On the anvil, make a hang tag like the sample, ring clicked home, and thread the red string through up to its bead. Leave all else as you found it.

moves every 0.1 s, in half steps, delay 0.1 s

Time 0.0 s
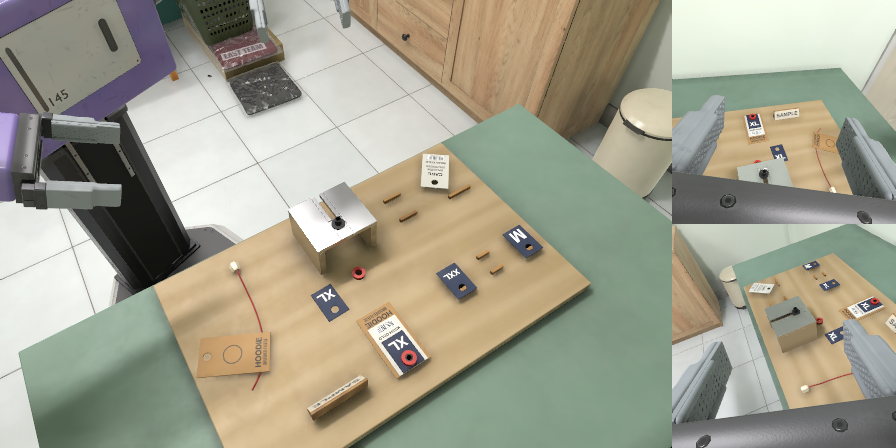C553 R426606355588540524526502403094e297602325 L482587392517532407402504483094e469586525

hold
R505502493501506502500 L503506501
R513508482500516504500 L511514503503502501497
R522516470499528507500 L523532505507504501500
R530522459499538510500 L537550509512506500500
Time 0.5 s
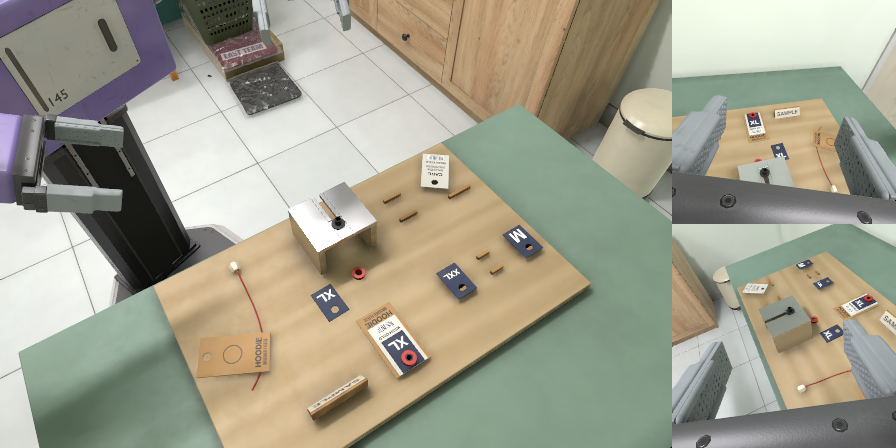C553 R428607352589542517518502402094e299600324 L484589392516533407401504484091e469587525

R534524454500544512500 L546564514514508501500
R535524451501546511500 L553572514517508502496
R532524451501546511500 L554574516517510502500
R529524452501546511500 L554576516517510502500
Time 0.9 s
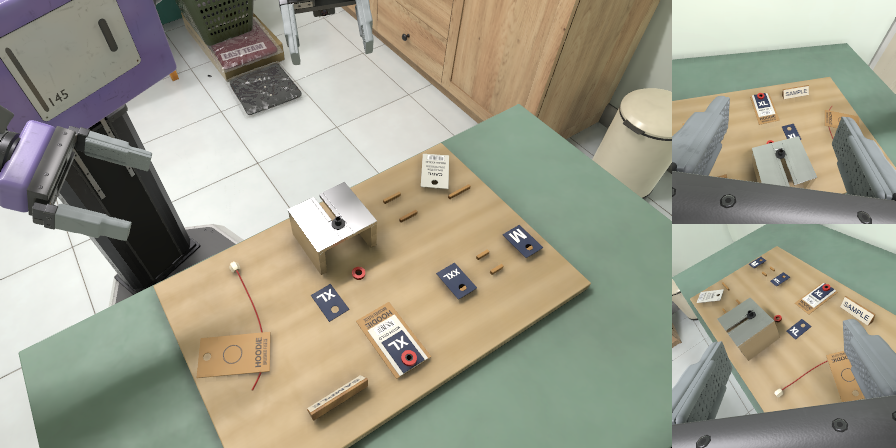C553 R434612344588548493491503400094e306591322 L493602394511542410401505490087e470590525

R527524453502548512500 L553574514516510500500
R526524456504548511500 L553574514518508499496
R525526459504548511500 L554574516519508501500
R522526461504546511500 L554576516517508502500
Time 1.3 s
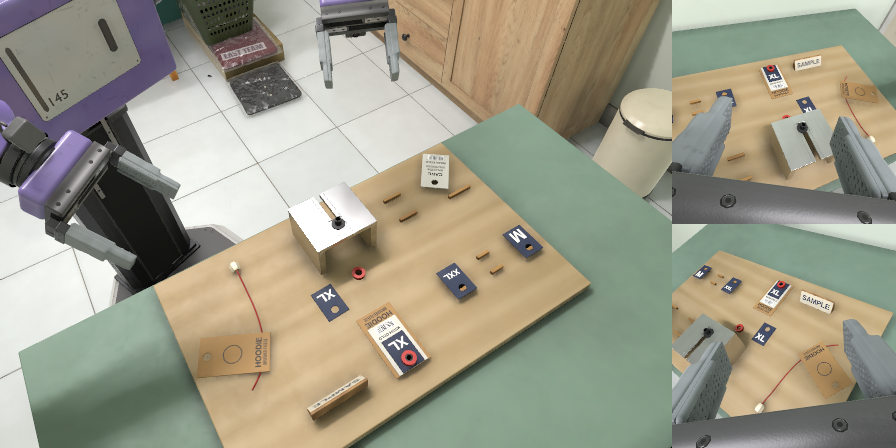C553 R439616336578555470462503407094e318580320 L502615397506552415400505496083e472591523

R518526463504546511500 L554576516517510502500
R518524465506546511497 L553576517517510502496
R515524469506546511500 L553574517518508499500
R513524470508546510500 L554574516518508499500
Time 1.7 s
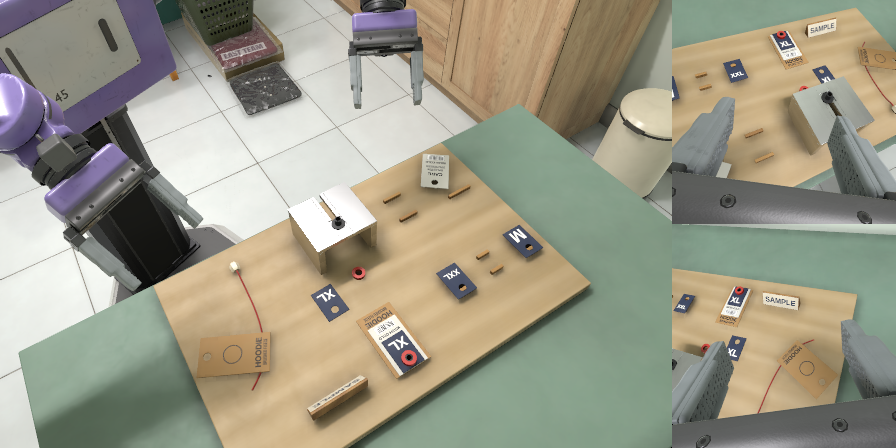C553 R442621329563561452438503422091e332572322 L512629400500560420400504503079e475591519

R511526474508546510500 L554574516516508500500
R509526475509546509500 L554572516517508502495
R506526478508546507500 L554572516517508502500
R506526481510546506500 L554572516517510502500
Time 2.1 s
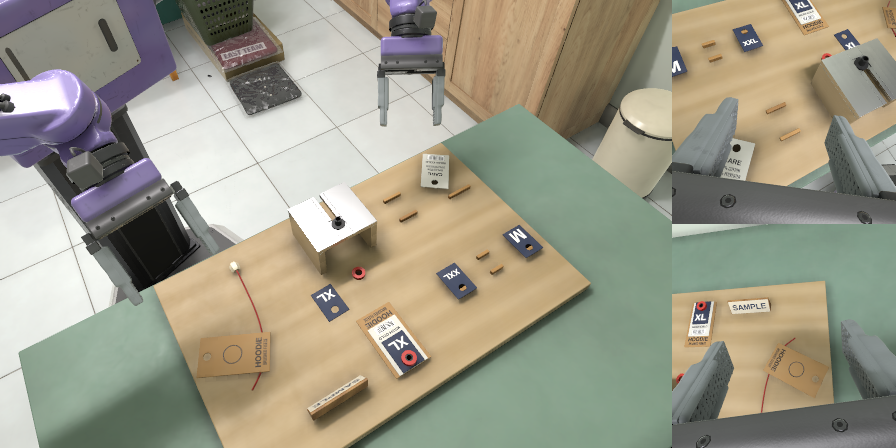C553 R444625325544567440418503443091e345567325 L522642403495568427400502508074e479591512

R504526482510546506500 L552572515516508500500
R505526484510546506500 L547566515516508500500
R504526486511544503500 L539554513513506500500
R502524487511544503500 L528538510509504500497
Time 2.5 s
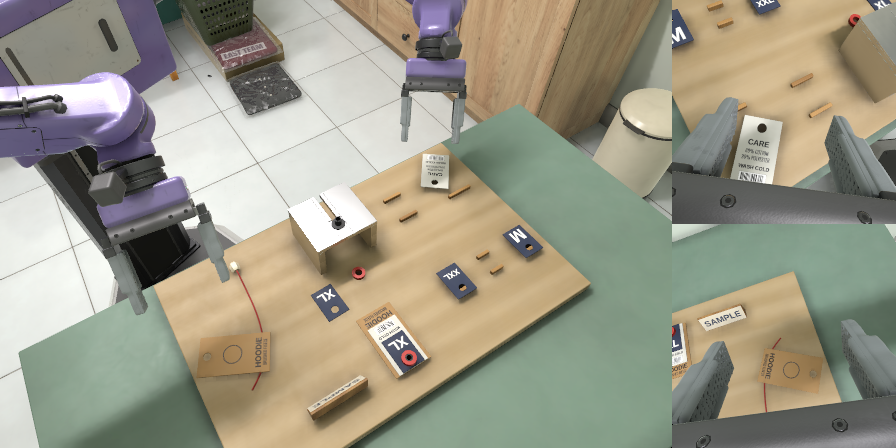C553 R445630322524572435405503469091e357566329 L531654405491575435401500514074e482593503

R502524487511546503500 L516520505504502500497
R501524490512546500497
R501526493512546500500
R501526493511546499500
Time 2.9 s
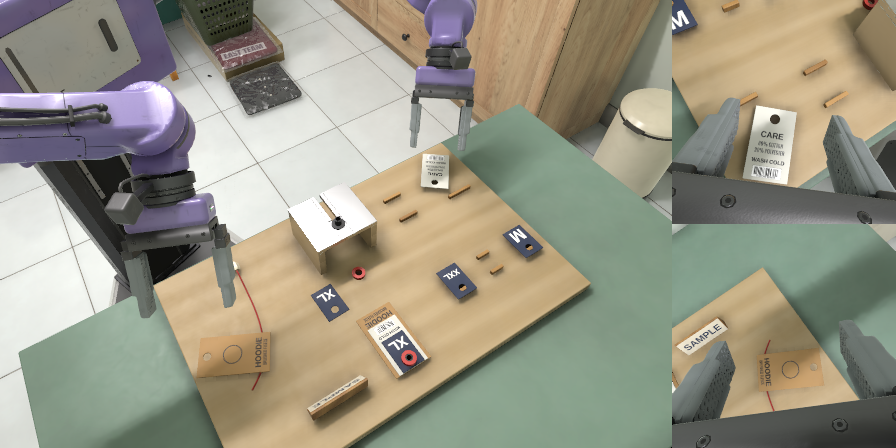C553 R445635320504577436400503497088e366568331 L533656406490576436401500515071e483594501

R501524493511546499500
R499524494511546499500
R500524496511544499500
R498526496510544497500
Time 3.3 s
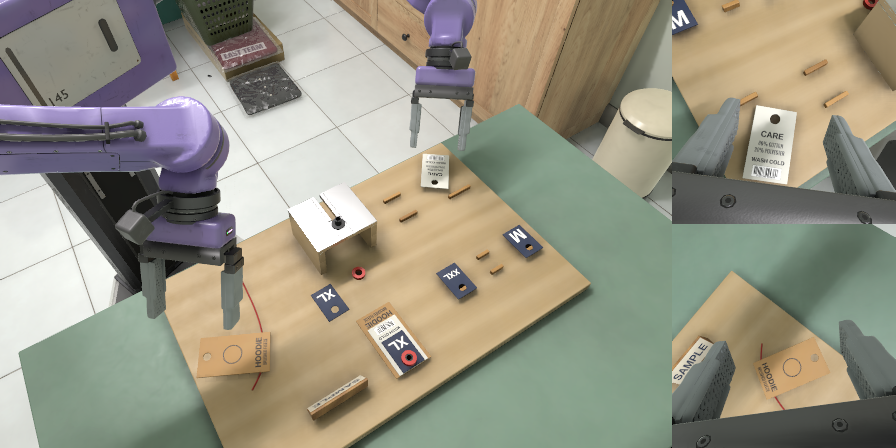C553 R445639319487581443403503526088e373572333 L533656406490576436401500515071e483594501

R499526498508546498500
R499526498508546498500
R500524500506546499500
R498524501505546497497
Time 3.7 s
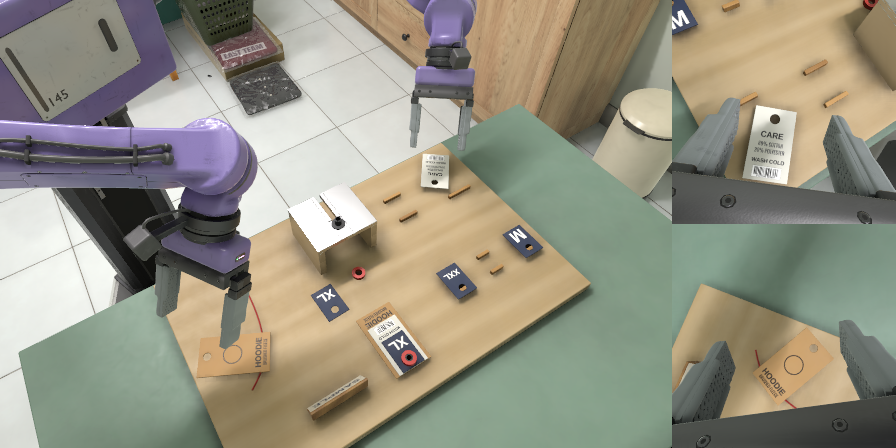C553 R445644318471584454417502555088e379577335 L533656406491576436401500515071e483594501

R498524501505546497497
R498524501505546497500
R498526501504546498500
R497526504504548498500
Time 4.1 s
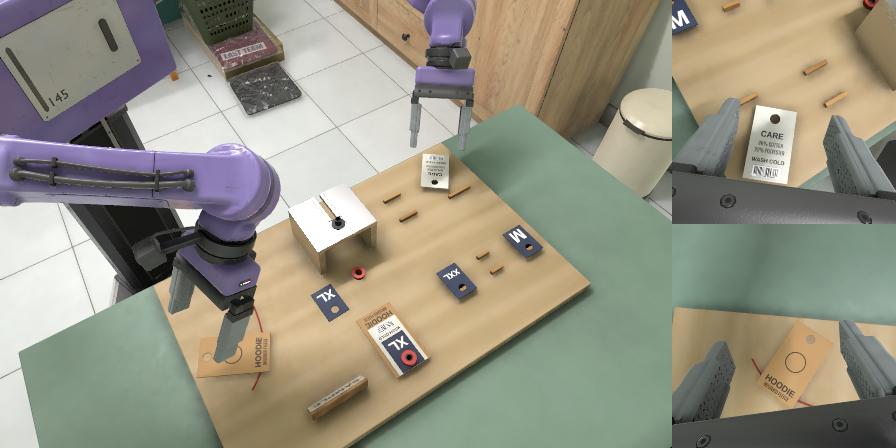C553 R445648319462586465433501575085e384582337 L533656406491576436401500515071e483594501

R497524504504548498500
R497524504502548499500
R497524504502546499500
R498524505502546499500
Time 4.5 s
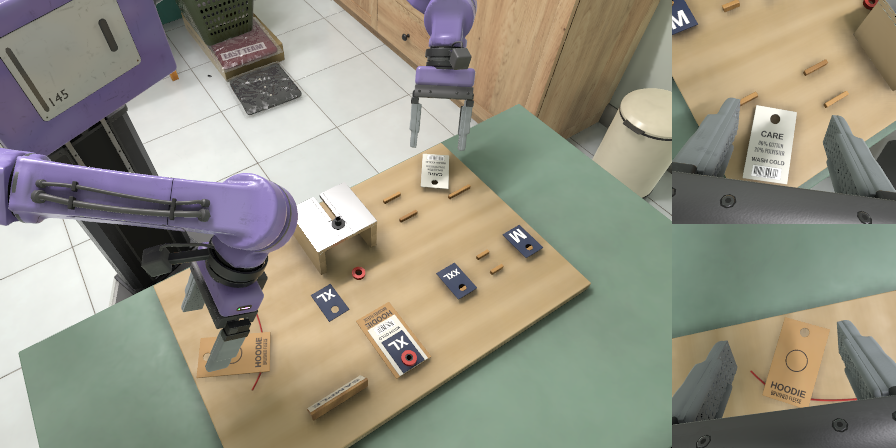C553 R445653319454586479459500591085e388588338 L533656406491576436401500515071e483594501

R498524505502546499500
R498524505500546500500
R498522505500542500500
R500518504500534500500
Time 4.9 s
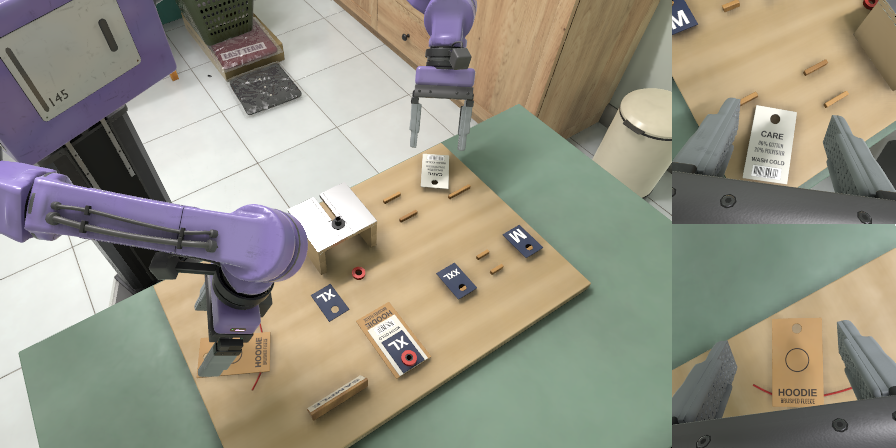C553 R444657320450586493486500599085e391593339 L533656406491576436401500515071e483594501

R499510503499522498500
hold
R500500500500504500500
R500500500
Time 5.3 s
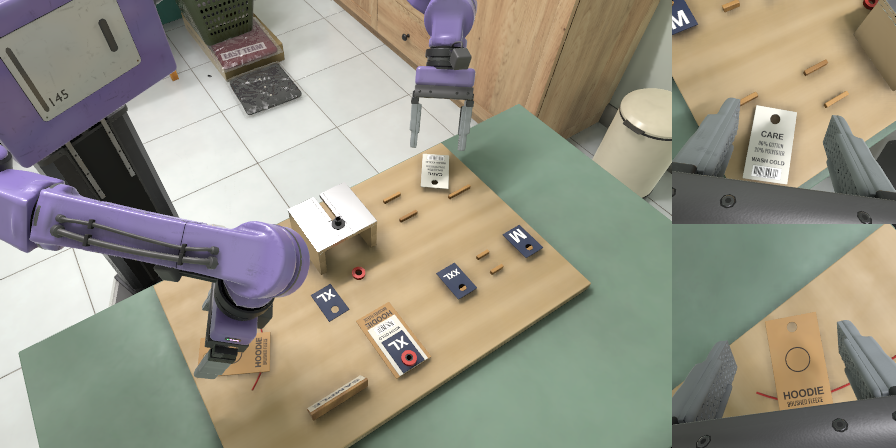C553 R444658321450587498496500600085e391595339 L533656406490576436401500515071e483594501

hold
R500500500500500500495
R501510502
R502524504500498500492
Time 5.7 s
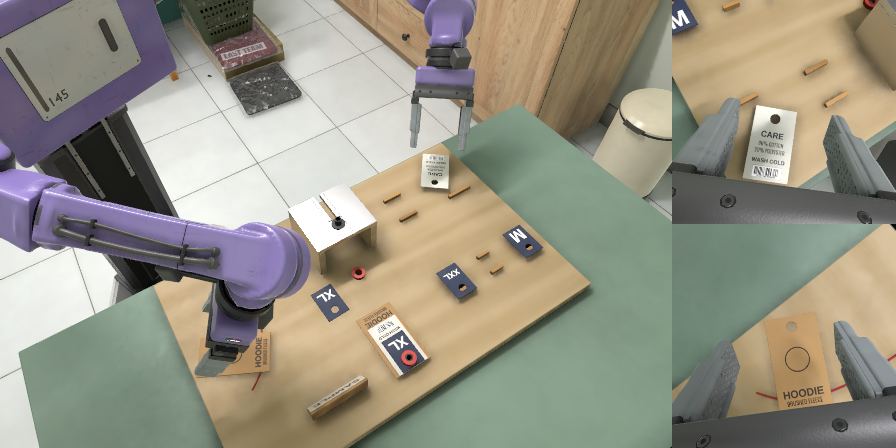C553 R444659321450587498496500600080e391596340 L533656406490576436401500515071e483594501

R504548507
R508568510500496500500
R508574510 L500502500
R506564506
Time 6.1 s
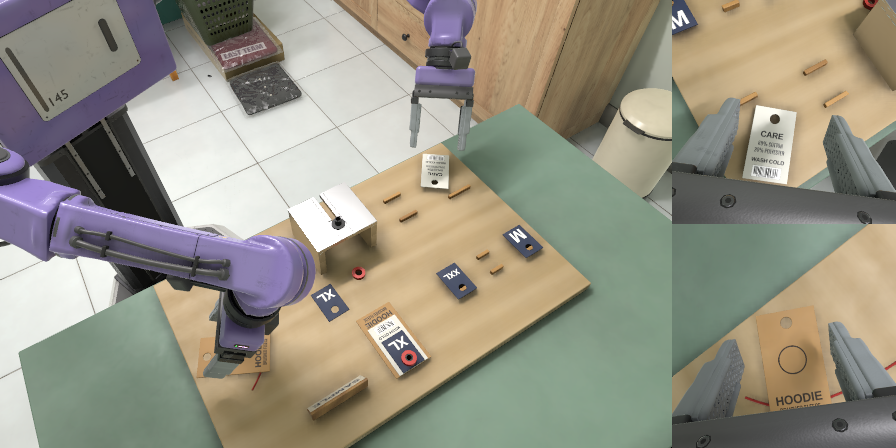C553 R446669322450586497494500600072e393602341 L533656406491576436401500515071e483594501

R501544502
R500526500
R500514500
R500506500
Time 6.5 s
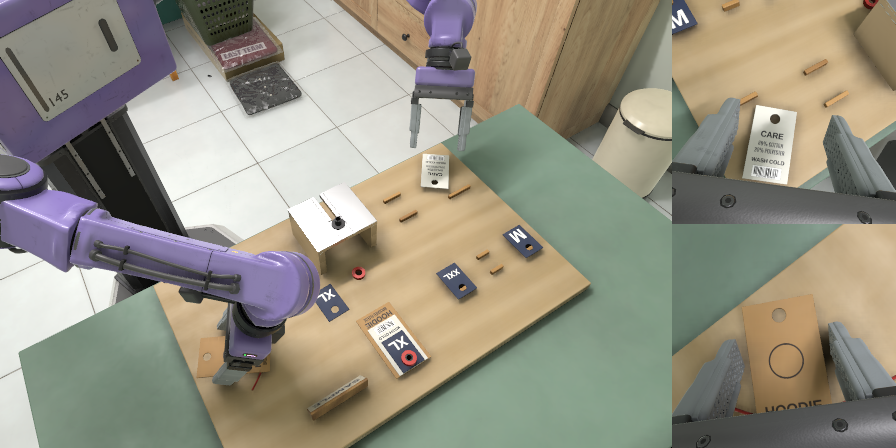C553 R446675322450586497494500600072e394606342 L533656406491576436401500515071e483594501

hold
hold
R500504500
R500502500500500500486
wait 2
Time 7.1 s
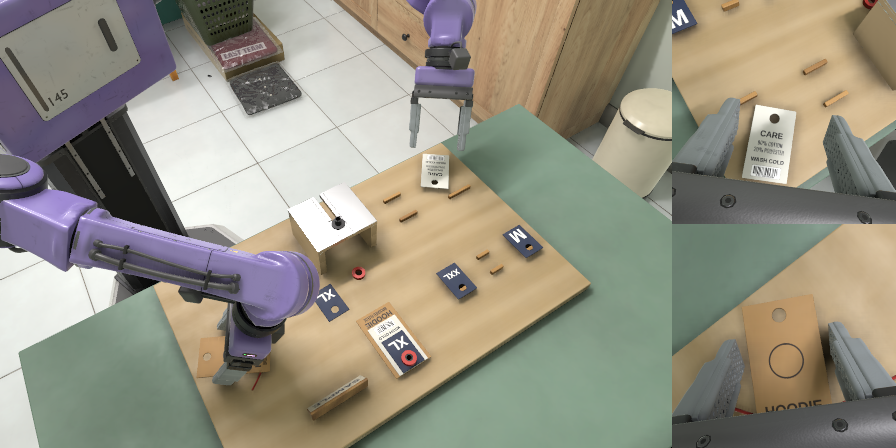C553 R446675322450586497494500600061e394606342 L533657406491576436401500515071e483594501

hold
hold
R500502500500500500495
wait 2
R500494500
R500486500500498500500 L501504502
R504478503500492500500 L502508504
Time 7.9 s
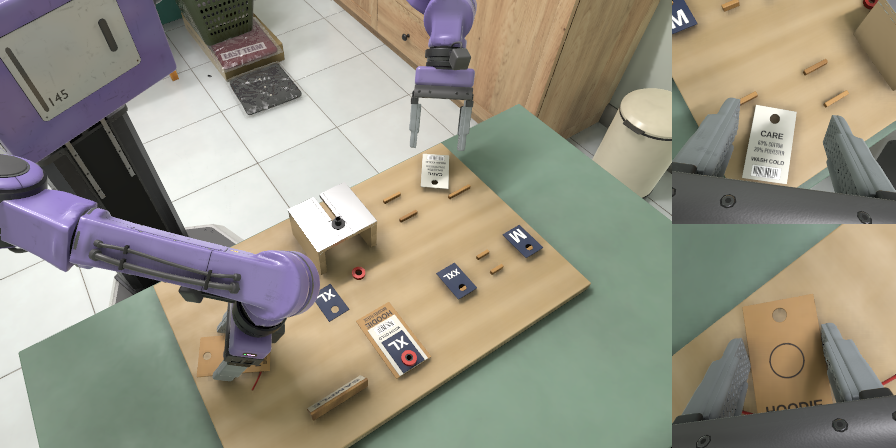C553 R446674322450586497494500600061e394605342 L533657406490576436401500515071e483594501

R508476510500484500500 L503512505
R512468518500474500500 L503516505
R518460524500464500500 L506520506
R523454529500458500500 L506520506
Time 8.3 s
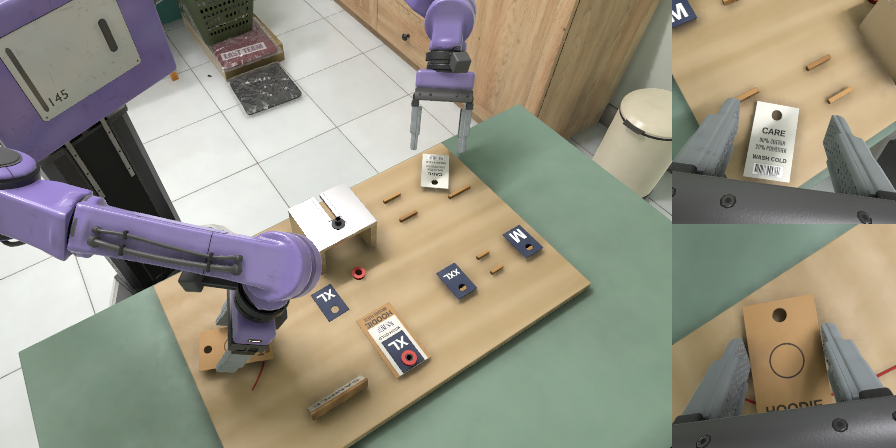C553 R448669325451587490480500598061e394601342 L533659407490576436401500515071e483595501

R523454530500456500500 L504516507
R524458532500456500500 L502510504
R524462532500456500500 L502506504
R525466534500456500500 L500504500
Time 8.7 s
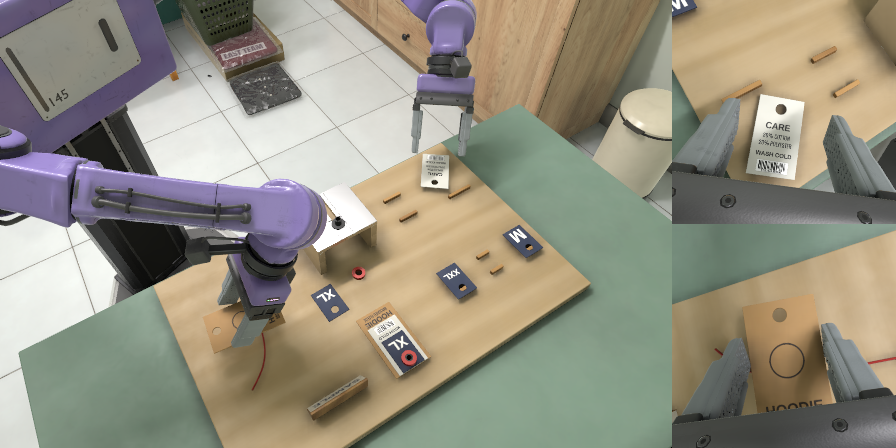C553 R452661331456587477454500589061e395594345 L534662408490576436401500515071e484596501

R528468535500456500500
R529472537500456500500
R530476538500456500500
R531480540500454500500
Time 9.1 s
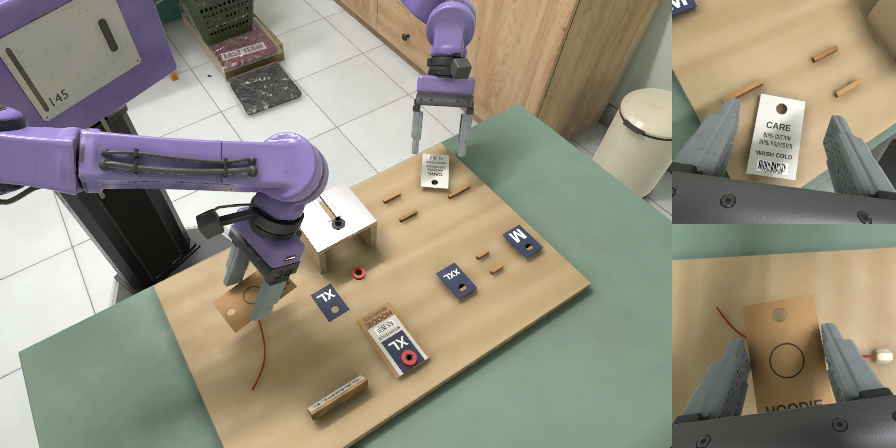C553 R457656337464586465431500573061e396589348 L534662408490576436401500515071e484596501

R531482540500456500500
R532486542500456500500
R532488542500456500500
R534492545500454500500
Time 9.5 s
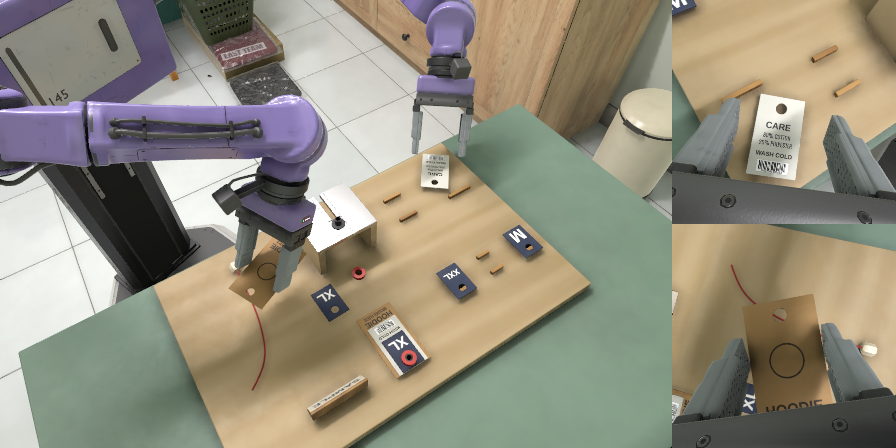C553 R463653344474586457414500551061e397586351 L534662408490576436401500515071e484596501

R534494545500454500500
R535494547500456500500
R535494547502456499500
R535494547502456499500
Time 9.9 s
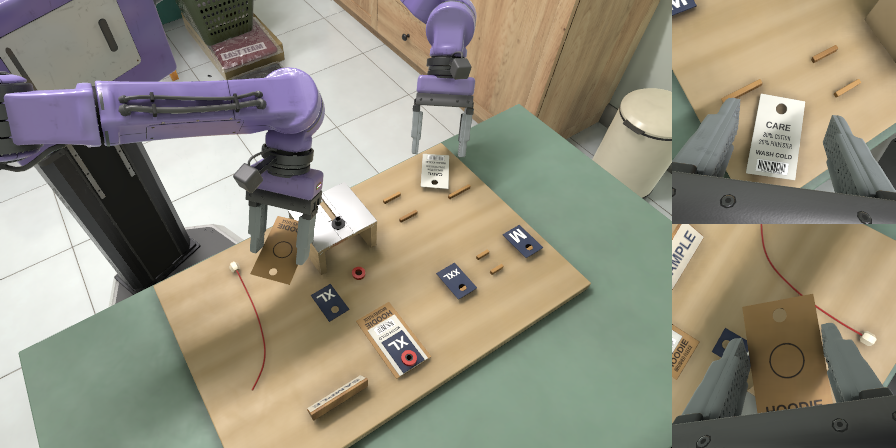C553 R469652353487586451403500525061e399585355 L534662408490576436401500515071e484596501

R537496546500456500500
R535496547500456500500
R536496549500456500500
R536496549500456500500
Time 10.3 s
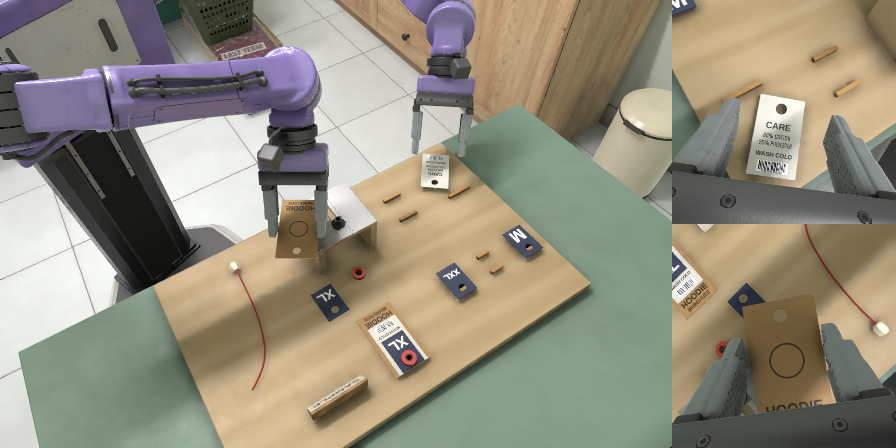C553 R476651361501586450400500498061e400585357 L534662408490576436401500515071e484596501

R536496549499456498500
R534496550501456497500
R533496548502456499500
R531502545500456500500
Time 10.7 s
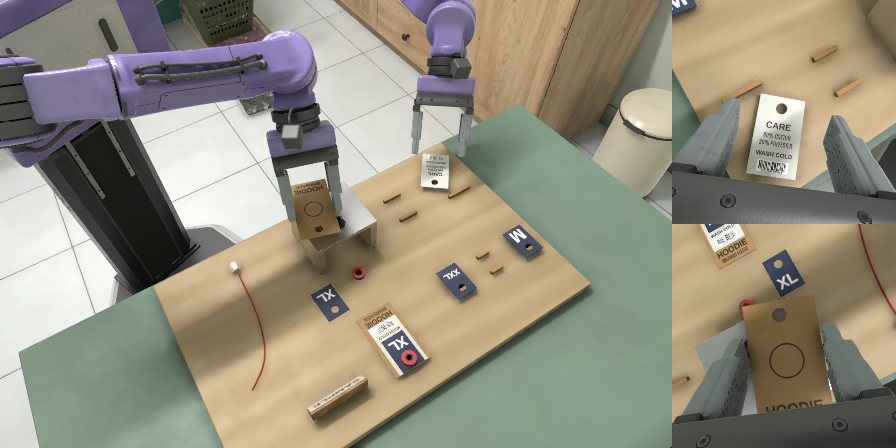C553 R482650370515586452404500471061e401585360 L534662408490576436401500515071e484596501

R527510537500458500500
R518516524500466500500
R508518511502476499500
R502512504
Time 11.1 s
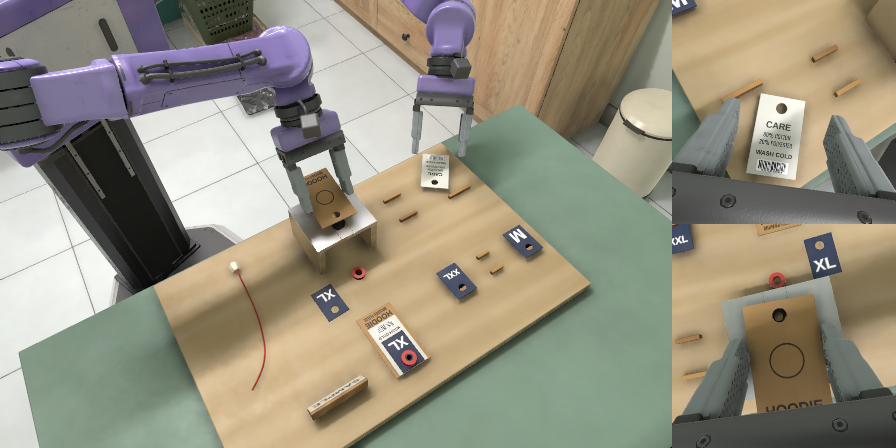C553 R486653375525586456413500450061e401586359 L534662408490576436401500515071e484596501

R500506500500494500500
R500500500500498500500
R500500500
hold
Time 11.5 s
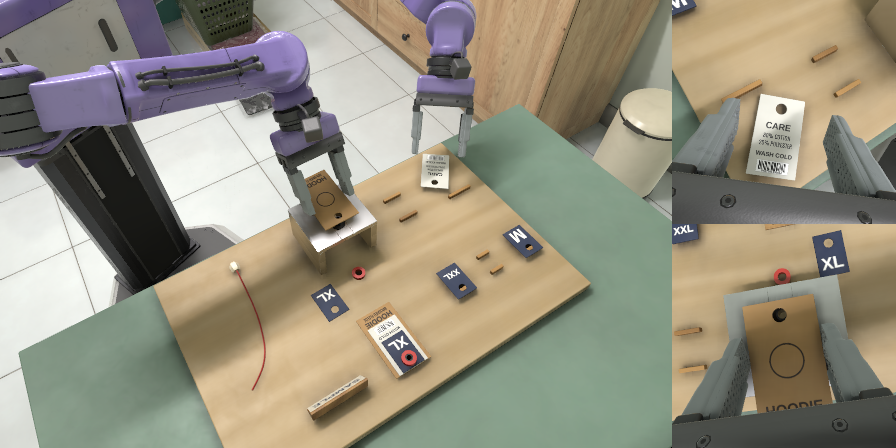C553 R486654376526587457415500448061e401587358 L534662408490576436401500515071e484596501

hold
R498502496
R498504496
R498506496
hold
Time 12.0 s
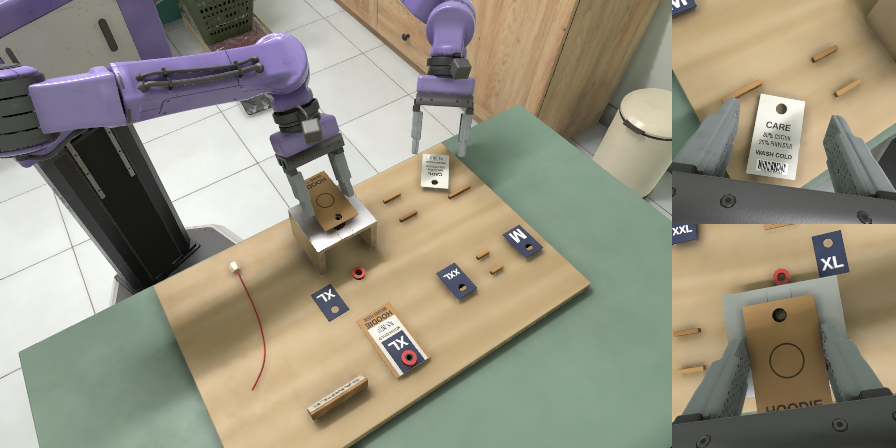C553 R486654375526587457414500448061e401587358 L534662408490576436401500515071e484596501

R499504498
hold
R500504500
R500506500
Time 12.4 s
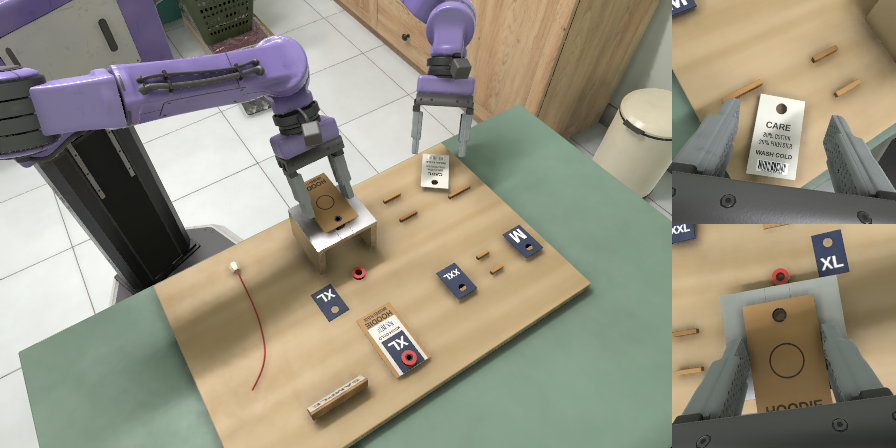C553 R486655375526587457414500448061e401587358 L534662408490576436401500515071e484596501

R500512500
R500516500
hold
hold
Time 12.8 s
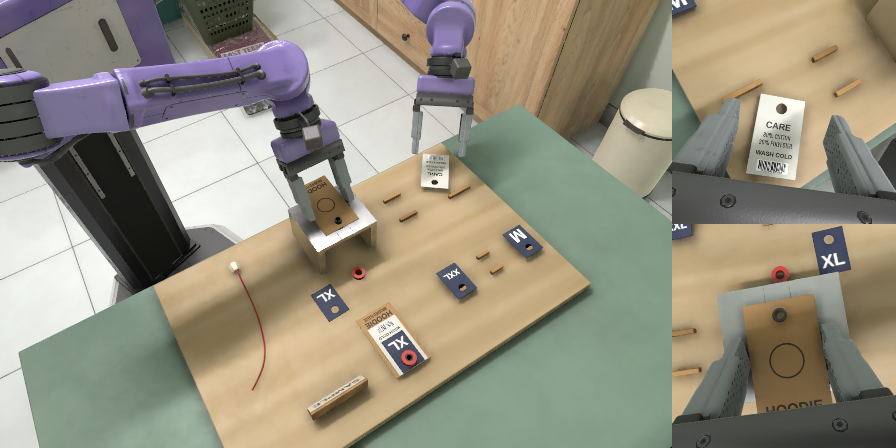C553 R486657375526587457414500448061e401588358 L534662408490576436401500515071e484596501

hold
hold
R498500501500500500510 L499512498502500499495
R500500500500500500509 L500528496502502499489
L500546496
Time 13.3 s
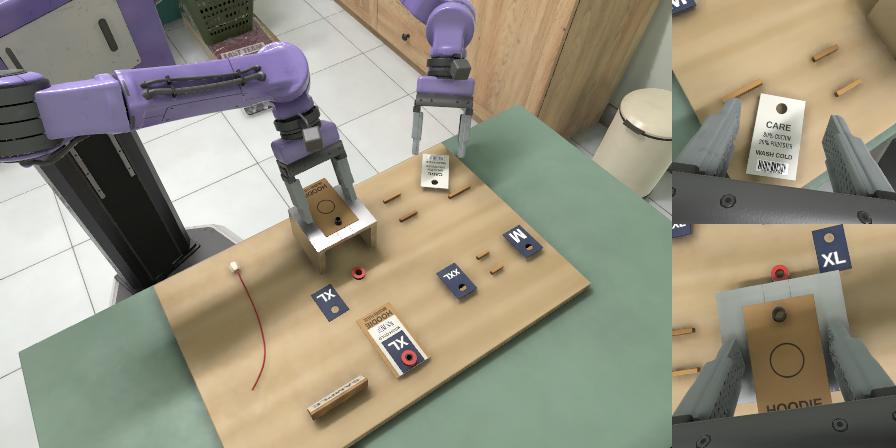C553 R486657375526587457414500448071e401589358 L534664408490577437401500515060e484597500

L500554496
R500492500 L501546497
R497484499 L499528498
R492480490499492498500 L500512500
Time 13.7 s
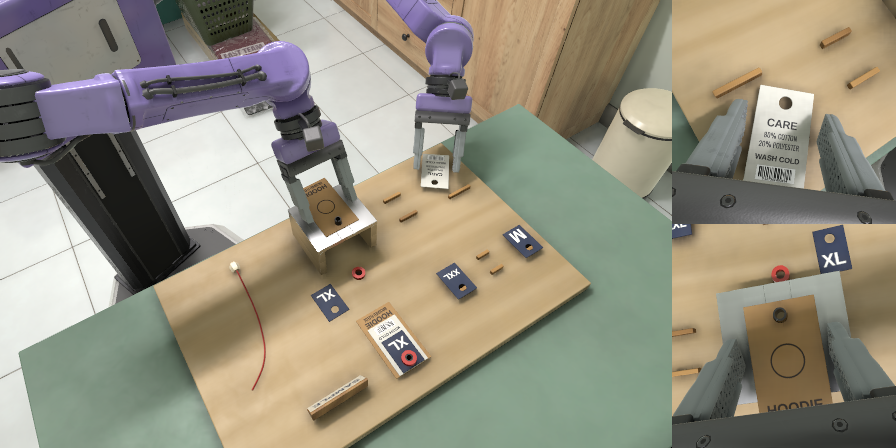C553 R486656375526587457414500448070e401588358 L534672407490577437401500516060e485600498

R487480480498484496500 L500502500500500500485
R480474468497472495500
R474468457497464495503 L499498498
R469464451496458493500
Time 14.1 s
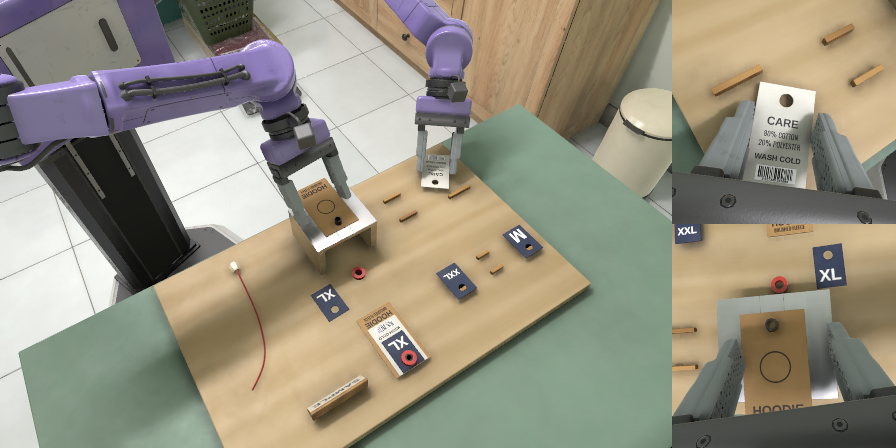C553 R483652370534585460423501436073e395584349 L534673407490577437401500516049e485601498

R468462449496456493500
R466462450496456493500 L498500501500500500495
R468462449494456494500
R466464450494456494500 L500500500
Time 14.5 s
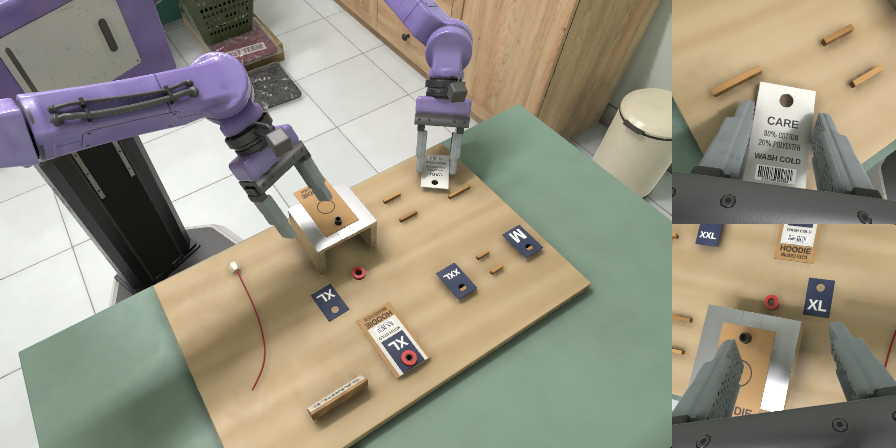C553 R477645361548582469443502418073e381580335 L534673407490577437401500516049e485601498

R467464452496456493503
R467462452496456493500
R467462452496456493500
R467462452496456493500
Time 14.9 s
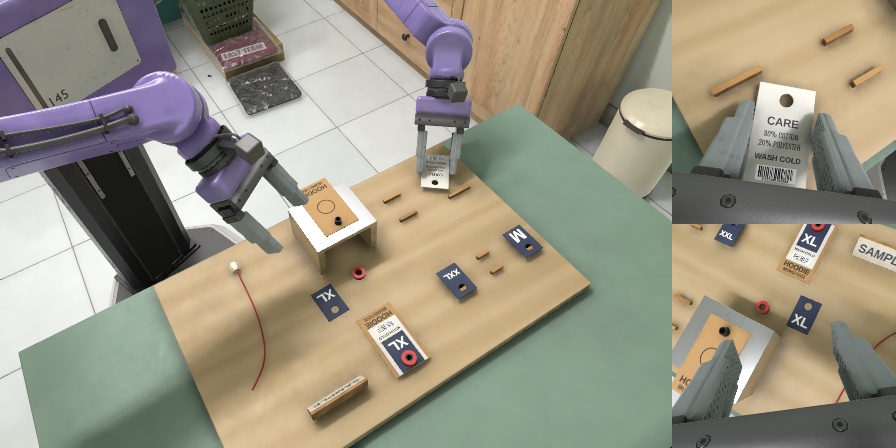C553 R471638352558579482468502405076e366581324 L534673407490577437401500516049e485601498

R468466454496458493500
R473472463497466495500
R481480474498476496503
R491488487499486498500
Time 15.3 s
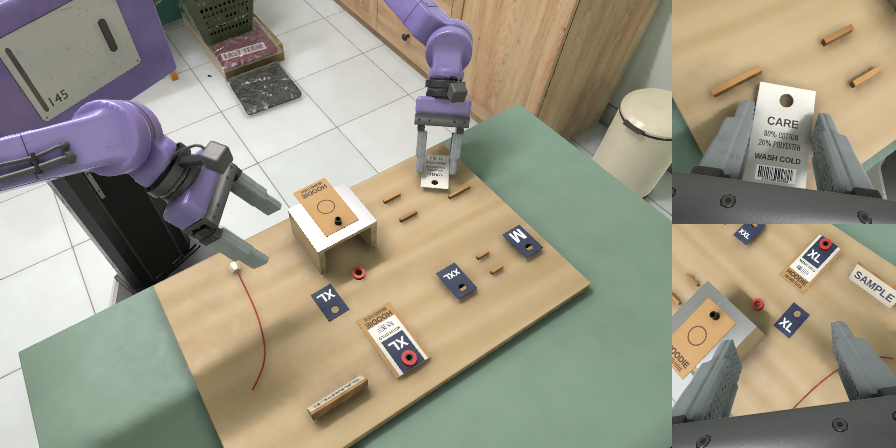C553 R466633345564577494490500400079e353583319 L534673407490577437401500516049e485601498

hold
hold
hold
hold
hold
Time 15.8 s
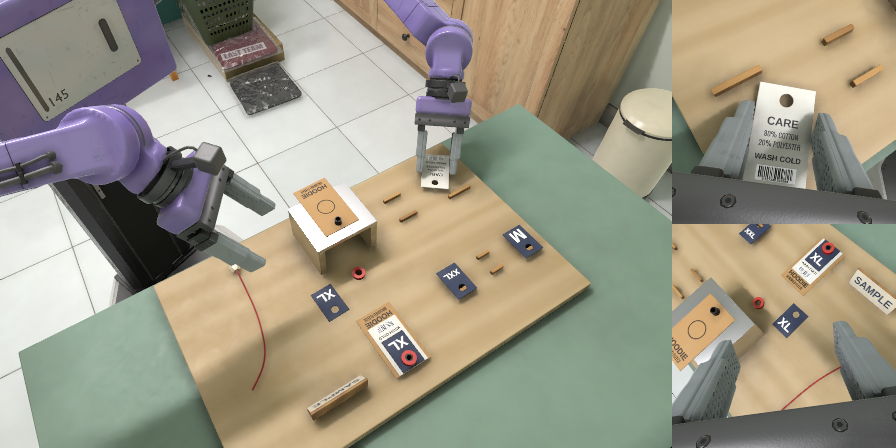C553 R466632345564576496493500400079e352584318 L534673407490577437401500516049e485601498

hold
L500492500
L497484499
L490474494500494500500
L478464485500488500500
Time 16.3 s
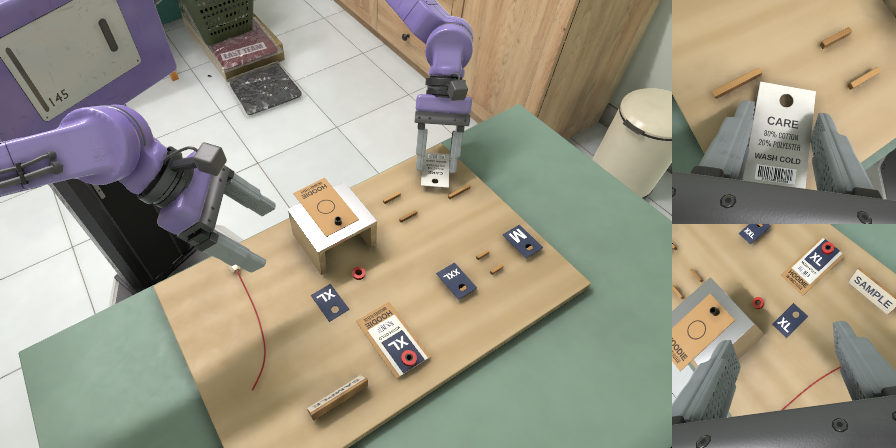C553 R466632345564576496493500400079e352584318 L534670406490577437401500515049e485599499

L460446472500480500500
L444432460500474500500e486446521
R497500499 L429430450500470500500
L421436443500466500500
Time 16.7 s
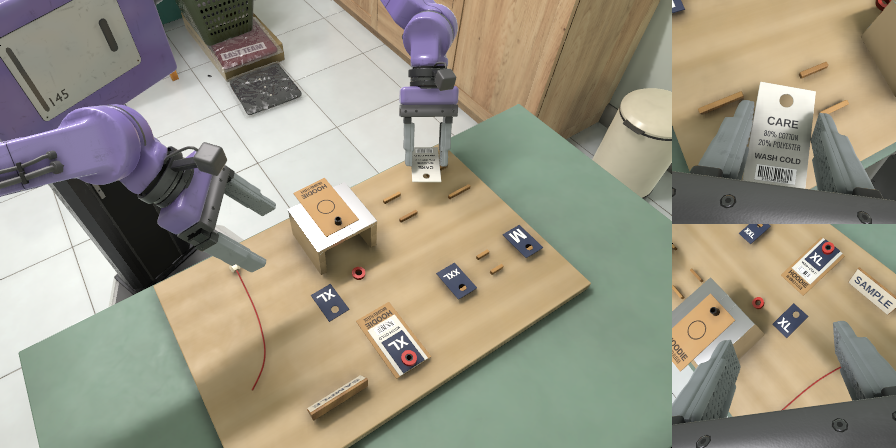C553 R466632345564576496493500400079e352584318 L525660400500577436400500500050e482591503

L414450438500464500500
L410462435501464502500
L407476434499464503500e465382419
L408484436499466503500e444364385
